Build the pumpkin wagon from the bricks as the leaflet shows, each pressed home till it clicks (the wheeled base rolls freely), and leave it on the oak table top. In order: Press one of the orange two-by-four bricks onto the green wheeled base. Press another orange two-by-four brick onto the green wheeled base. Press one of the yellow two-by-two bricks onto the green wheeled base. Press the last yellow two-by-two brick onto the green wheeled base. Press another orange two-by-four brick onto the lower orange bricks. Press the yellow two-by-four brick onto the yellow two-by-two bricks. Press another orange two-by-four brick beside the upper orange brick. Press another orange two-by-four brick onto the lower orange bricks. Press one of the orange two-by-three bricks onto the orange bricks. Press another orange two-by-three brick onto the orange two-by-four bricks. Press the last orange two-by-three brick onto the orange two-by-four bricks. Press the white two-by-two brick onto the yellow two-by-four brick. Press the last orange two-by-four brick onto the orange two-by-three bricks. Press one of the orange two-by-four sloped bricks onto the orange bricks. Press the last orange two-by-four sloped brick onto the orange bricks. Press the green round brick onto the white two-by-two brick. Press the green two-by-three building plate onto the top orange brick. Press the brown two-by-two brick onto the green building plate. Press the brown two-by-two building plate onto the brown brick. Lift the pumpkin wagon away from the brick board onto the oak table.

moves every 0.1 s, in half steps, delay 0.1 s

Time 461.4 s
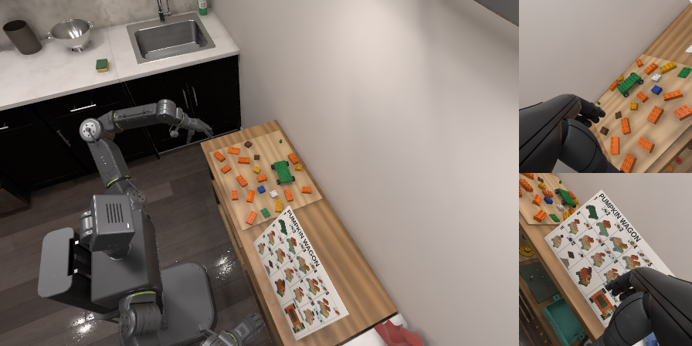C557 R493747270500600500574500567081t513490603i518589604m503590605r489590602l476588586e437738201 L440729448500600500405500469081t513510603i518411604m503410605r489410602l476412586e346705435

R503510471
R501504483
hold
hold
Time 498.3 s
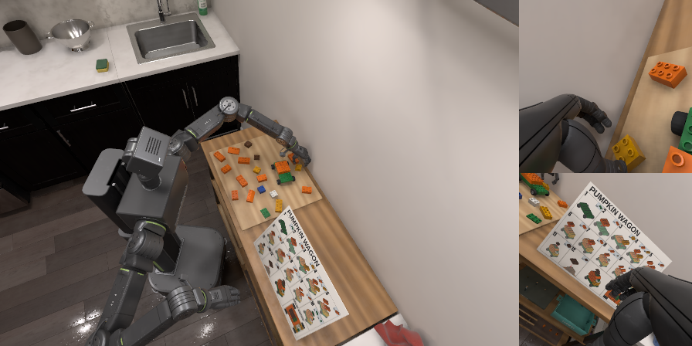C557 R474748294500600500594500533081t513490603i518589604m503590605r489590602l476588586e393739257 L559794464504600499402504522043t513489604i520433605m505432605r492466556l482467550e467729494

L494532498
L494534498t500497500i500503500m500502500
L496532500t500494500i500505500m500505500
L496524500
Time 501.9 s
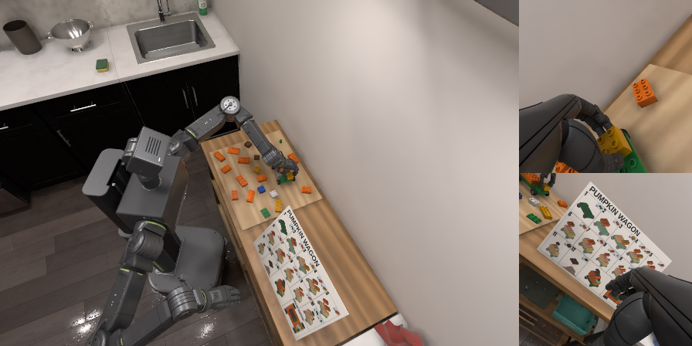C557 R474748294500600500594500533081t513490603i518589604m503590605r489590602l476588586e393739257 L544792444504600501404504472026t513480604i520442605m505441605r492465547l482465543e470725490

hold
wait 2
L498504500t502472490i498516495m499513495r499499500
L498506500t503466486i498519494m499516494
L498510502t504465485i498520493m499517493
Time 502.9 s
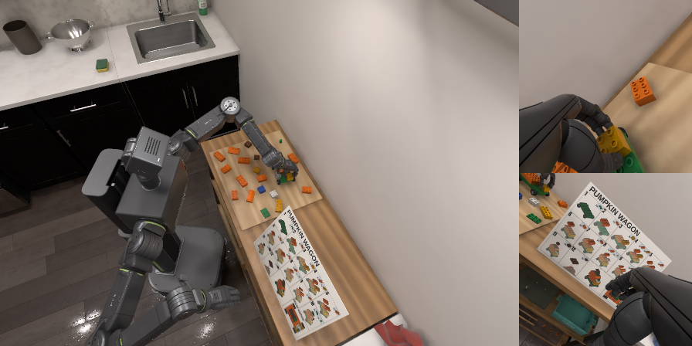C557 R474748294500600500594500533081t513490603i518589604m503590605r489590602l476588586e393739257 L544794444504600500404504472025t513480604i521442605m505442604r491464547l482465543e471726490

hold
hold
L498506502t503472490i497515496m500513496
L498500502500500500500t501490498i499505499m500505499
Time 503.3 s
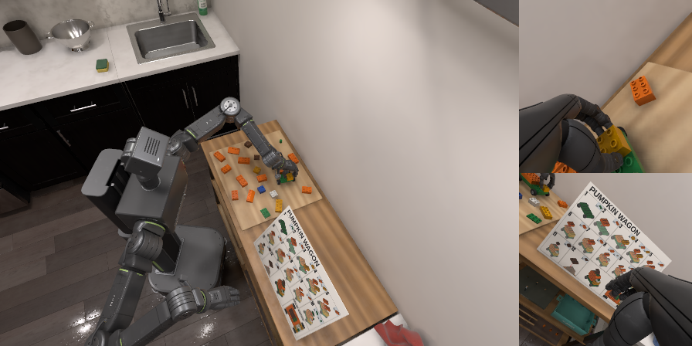C557 R474748294500600500594500533081t513490603i518589604m503590605r489590602l476588586e393739257 L544794444504600500404504471025t513480604i521442605m505442604r491464547l482465543e471726490

L498498502t500501500i500499500m500499500
L498496502t500501500i501499500
L498486500t500501500i501498500m500498500
L496470500t500501500i500498500m500498500
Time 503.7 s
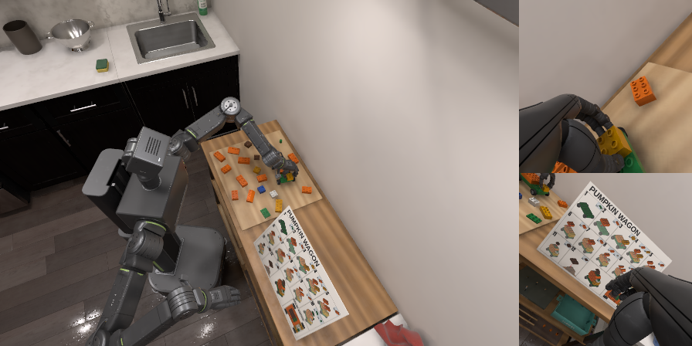C557 R474748294500600500594500533081t513490603i518589604m503590605r489590602l476588586e393739257 L545793444504600500404504471030t512483604i521440605m505440605r491464547l482465543e470726490

L494454502500508500500t500506500i500494500m500494500r500501501l500500501
L488448504500514500500i499495500l500500502
L482458506500526500500t500503500i499497500m500497500r500502505l500501503
L478476508500534500500r500501504l501502505
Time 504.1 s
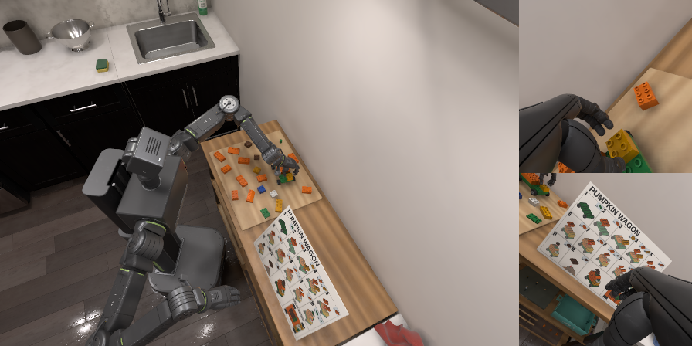C557 R474748294500600500594500533081t513490603i518589604m503590605r489590602l476588586e393739257 L544786445504600500403504476040t512487604i521435606m505435605r491465548l481465544e467724493

L476490510500540500500l501501503e465502531
L472498511500542500500t500499500r500500502l500500502e463504531
L472500511500542500500r500500502l500500501e461504531
L472502511500542500500
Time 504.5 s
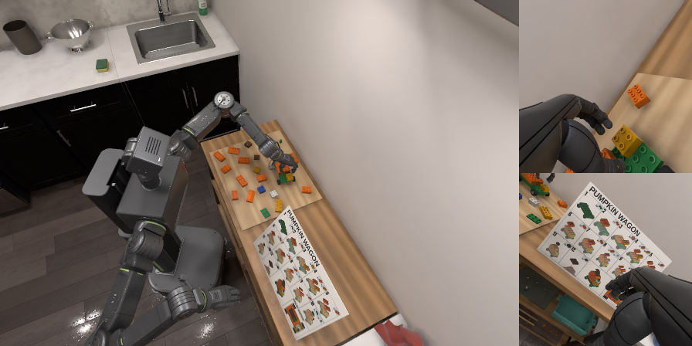C557 R474748294500600500594500533081t513490603i518589604m503590605r489590602l476588586e393739257 L540784446504600499400504499039t512487604i520435606m505435605r491466552l482466548e460724499

L474502511500540500500r500500502l500500501
L476504508500538500500
L480502506498530500500r500500502l500500501
L484502506498522500500
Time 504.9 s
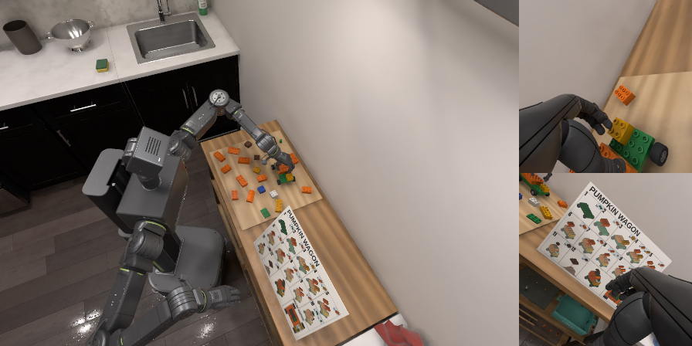C557 R474748294500600500594500533081t513490603i518589604m503590605r489590602l476588586e393740257 L536785448504600499403504522039t512486604i520435606m505435605r491466554l481466549e455726503

hold
L494500502500506500500
L498500500
Ll501501500
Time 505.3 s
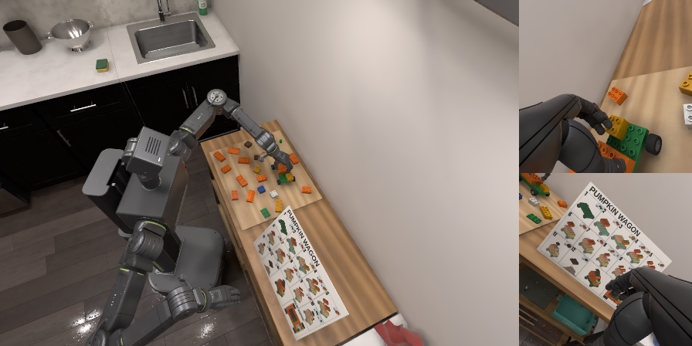C557 R474748294500600500594500533081t513490603i518589604m503590605r489590602l476588586e393740257 L534785448504600498405504530039t512486604i520435606m505435605r491466555l481466549e454727504

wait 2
R498494500 L498494500l500500501
R498484500e500484500 L498484500e502480498
R498466500e502466500 L498466500e502464498
R498448502e504452500 L498448500e500452500
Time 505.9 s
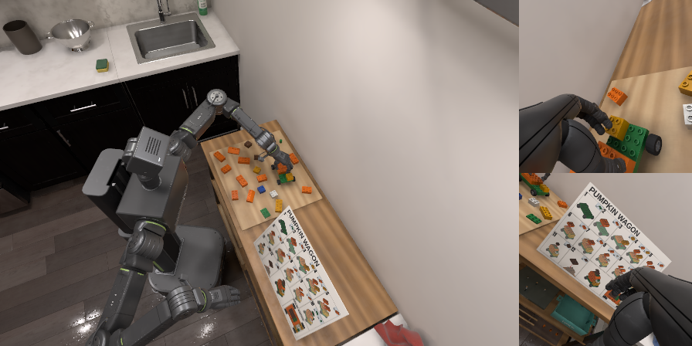C557 R474747294500600500594500533081t513490603i518589604m503590605r489590602l476588586e393737257 L534784448504600498405504530039t512486604i520435606m505435605r491466556l482467550e454724503

R496438502e506444500 L498436500e500446500
R498438502e504442500 L498436500e500444500
R498440500e502442500 L498440502e500442500
R498442500e502442500 L498442502e502442500
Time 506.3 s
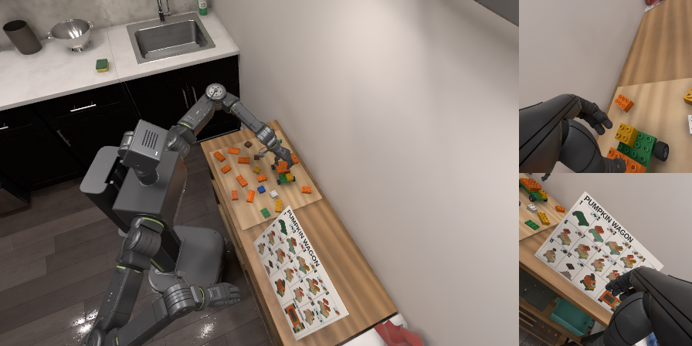C557 R474737294500600500594500533081t513490603i518589604m503590605r489590602l476588586e394728257 L534774448504600498405504530039t512486604i520435606m505435605r491466556l482467550e454715504

R498442500e500442500 L498444502e502442498
R498448500e500446500 L498448500e502446498
R498460502e498454500 L498460500e504454498
R498476502e496468500 L498474500e504468498
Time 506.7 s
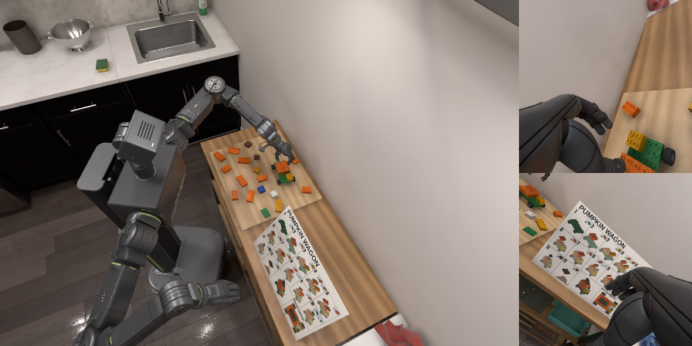C557 R474728294500600500594500533081t513490603i518589604m503590605r489590602l476588586e394719257 L534765448504600498405504530039t512486604i520435606m505435605r491466556l482467550e454706504

hold
hold
hold
L498498500
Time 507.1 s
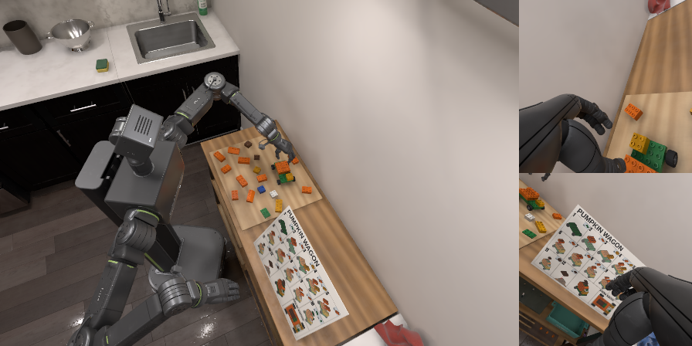C557 R474726294500600500594500533081t513490603i518589604m503590605r489590602l476588586e393717257 L534763448504600498405504530039t512486604i520435606m505435605r491466556l482467550e454704503

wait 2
L494502502500506500500t500502500i500498500m500498500
L490506502500512500500
L484510506500522500500i500498500
L480514508500530500500
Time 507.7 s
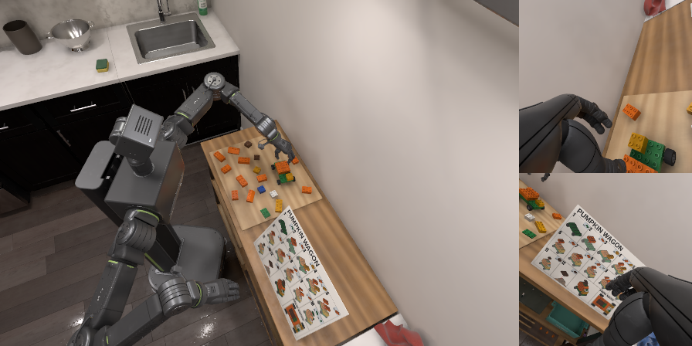C557 R474726294500600500594500533081t513490603i518589604m503590605r489590602l476588586e393717257 L533764448504600498407504535042t512488604i520434605m505433605r491466556l482467550e453704504

L474518511500538500500
L470522511500544500500
L470524511500546500500
L470524511500548500500
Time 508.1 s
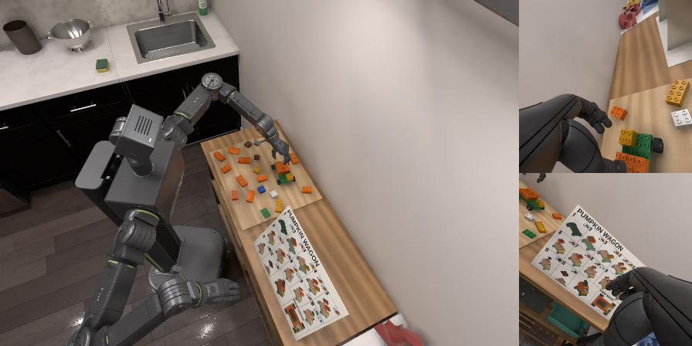C557 R474726294500600500594500533081t513490603i518589604m503590605r489590602l476588586e393717257 L529767450503600497418504557042t512488604i520433605m505433605r491466556l482467550e449707506

L470524511500548500500
L470524511500548500500
L468524511500548500500
L468524513500548500500
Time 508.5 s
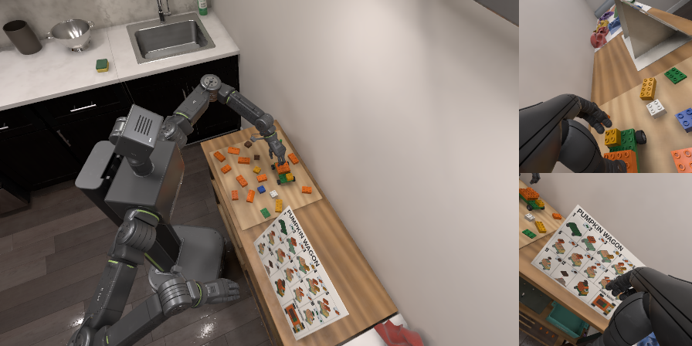C557 R474726294500600500594500533081t513490603i518589604m503590605r489590602l476588586e393717257 L524772452502600497437504577042t512488604i520433605m505433605r491466556l482467550e447710507

L468524511500548500500
L470524511500548500500e504506498
L470526511500550500500e510504496
L470528511500550500500e514504494
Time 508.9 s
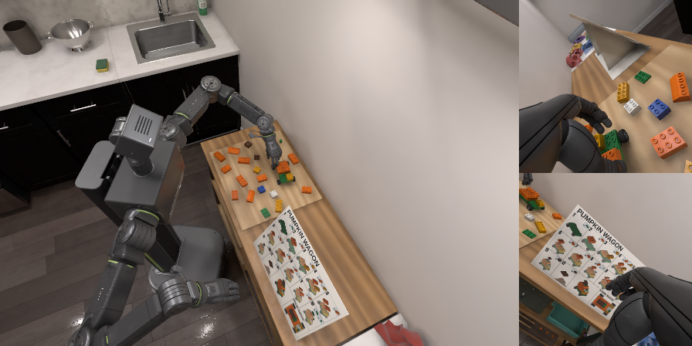C557 R474726294500600500594500533081t513490603i518589604m503590605r489590602l476588586e393717257 L519776454501600497461504592042t512488604i520433605m505433605r491466556l482467550e448712507

L470530511500548500500
L468532511500548500500
L470532511500548498500
L468532511500548500500
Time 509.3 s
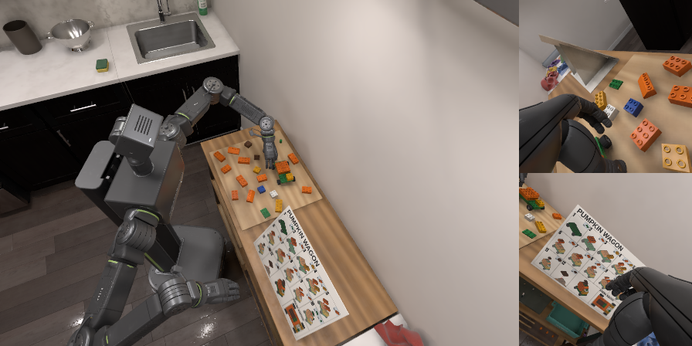C557 R474726294500600500594500533081t513490603i518589604m503590605r489590602l476588586e393716257 L514782456500600496489504599042t512488604i520433605m505433605r491466556l482467550e450713507

L468532511500548500500
L470530511500548500500
L470530511500548500500
L470532511500548500500
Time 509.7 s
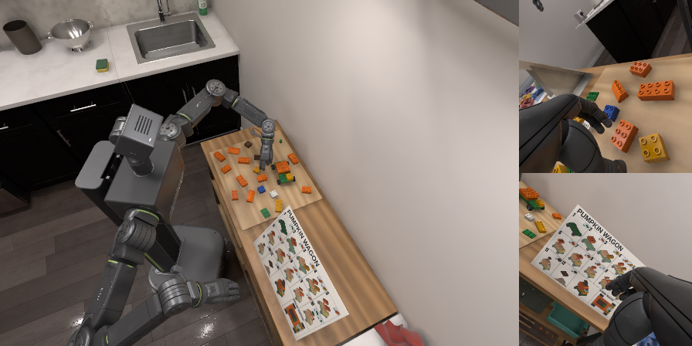C557 R474726294500600500594500533081t513490603i518589604m503590605r489590602l476588586e393716257 L509787457500600496517504598042t512488604i520433605m505433605r491466556l482467550e453715505

L470530511502546500500e522504488
L472528509502544500500
L476522506502536500500
L482518506500526500500
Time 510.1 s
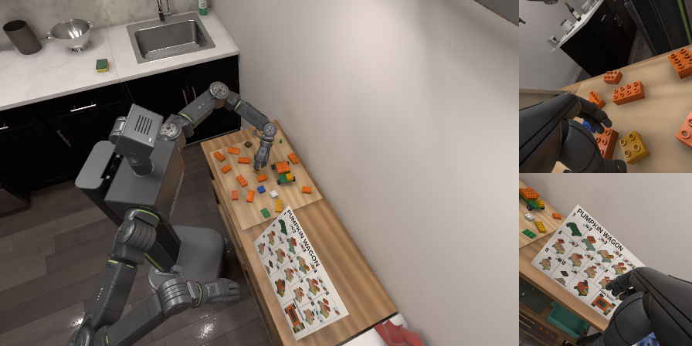C557 R474726294500600500594500533081t513490603i518589604m503590605r489590602l476588586e393716257 L505792459499600497542503591042t512488604i520433605m505433605r491466556l482467550e456717503

L488510504500516500500
hold
hold
hold
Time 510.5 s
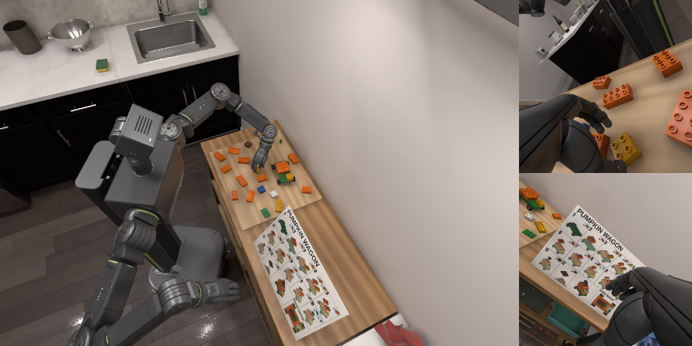C557 R474726294500600500594500533081t513490603i518589604m503590605r489590602l476588586e393716257 L503794459499600497548504588042t512488604i520433605m505433605r491466556l482467550e457717502

L496510498
L496520498
L496530498
L496534498t500497500i500503500m500502500
L496530500t500495500i500505500m500504500
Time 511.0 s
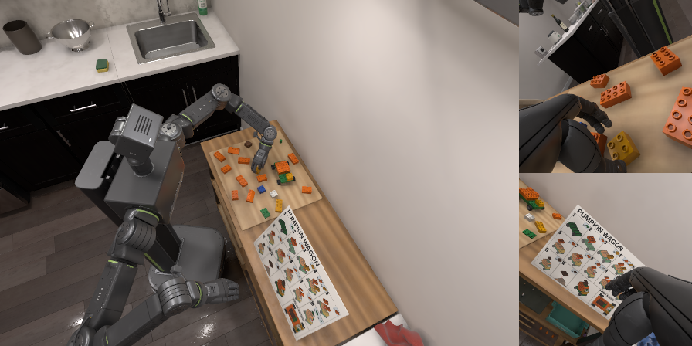C557 R474726294500600500594500533081t513490603i518589604m503590605r489590602l476588586e393716257 L503797459498600497548504588042t512488604i520433605m505433605r491466556l482467550e458719502

L496522500t500495500i500505500
L498512500t500495500i500505500m500504501
Lt500496500i500506500m500504501
Lt500496500i500506500m500504500
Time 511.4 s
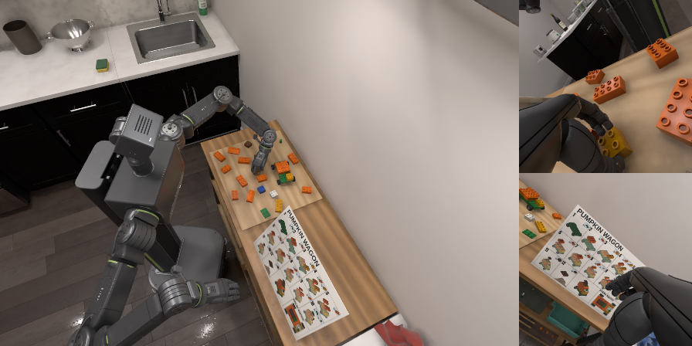C557 R474726294500600500594500533081t513490603i518589604m503590605r489590602l476588586e393716257 L503801459498600497548504588032t512483604i520439606m505437605r491466556l482467550e458720501

Lt500501500i500501500m500506500
Lm500506500
Lt500498500i500503500m500501500
Lt501489498i499507498m500502498r500500499l501500499
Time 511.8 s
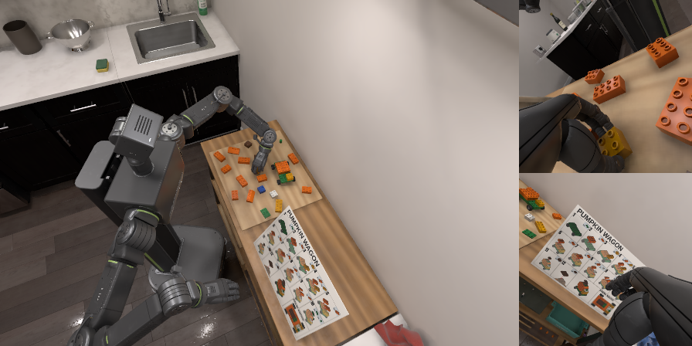C557 R474726294500600500594500533081t513490603i518589604m503590605r489590602l476588586e393716257 L503801459499600497548504588030t512484605i520441606m505442606r491466556l482467550e458720501

Lt502481496i499510498m500505497r500500497l501500498
L498492500t502478494i499511497m500508497
L498476500l501500498
L504456498500496500500i498512497m499508497r500500498l501500498
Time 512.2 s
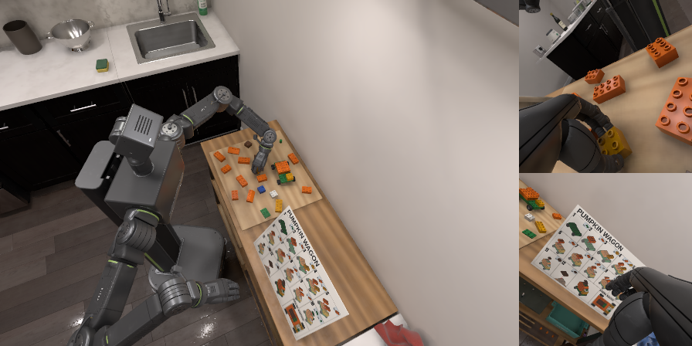C557 R474726294500600500594500533081t513490603i518589604m503590605r489590602l476588586e393716257 L503800459498600497548504588027t512481604i520442606m506442605r491466553l482467548e458720501

L516438492500488500500m499509497r500500498e494474506
L532436483500478500500r500500498l500500498
L548446475500468500500
L559460469500460500500r500500498l500500498
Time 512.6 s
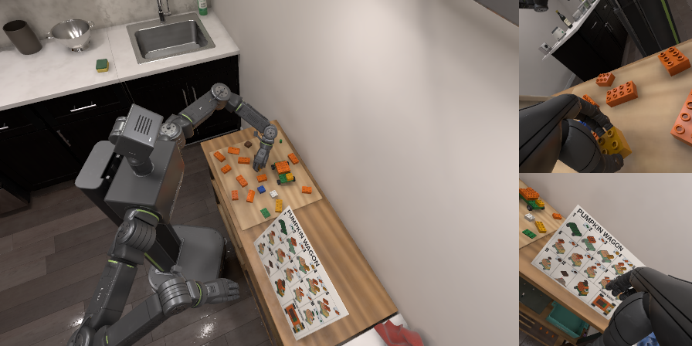C557 R474726294500600500594500533081t513490603i518589604m503590605r489590602l476588586e393717257 L506791457499600497541503591026t512481604i520442606m505442605r492466551l483467546e457716502

L567470467500454500500
L569476467500452500500
L567480467500452500500r500499498l500499498
L567484467500454498500e530492479
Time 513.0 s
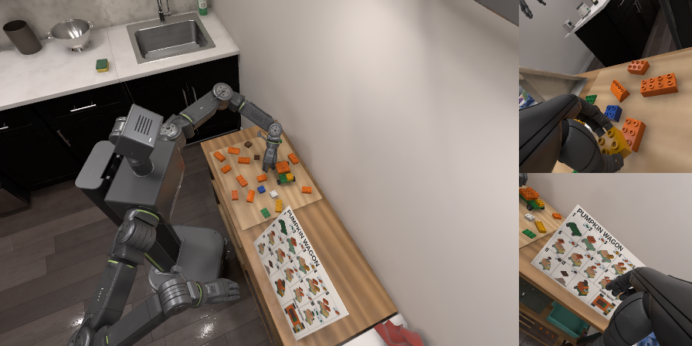C557 R474726294500600500594500533081t513490603i518589604m503590605r489590602l476588586e393717257 L518786452499600497516503599026t512481604i520442606m505442605r492466550l482467545e461715499

L567486465500454498500e530490477
L567490467500454498500e530490475
L563494467500456498500r500499499l500499499e530494475
L555500473500462498500e526498477
